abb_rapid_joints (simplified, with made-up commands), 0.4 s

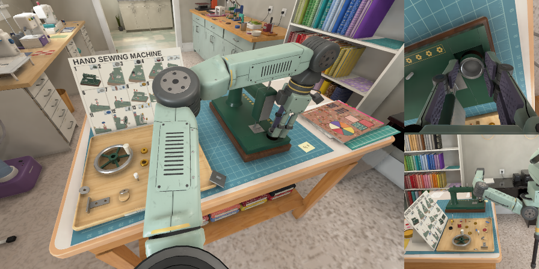R joints 6 111 86 85 71 100 17, 581 -409 98, 3 8 -100, -95 32 0, 40. Torso joints 616. Base. Head -17 43. Camera 235 -24 481, 70 -22 -68, -30 -96 0
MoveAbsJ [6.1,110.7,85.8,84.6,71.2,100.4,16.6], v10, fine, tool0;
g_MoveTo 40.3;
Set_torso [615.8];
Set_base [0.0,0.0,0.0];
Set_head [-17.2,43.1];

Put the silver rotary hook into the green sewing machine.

MoveAbsJ [5.8,110.3,86.2,85.3,71.6,99.9,16.4], v20, fine, tool0;
g_MoveTo 38.7;
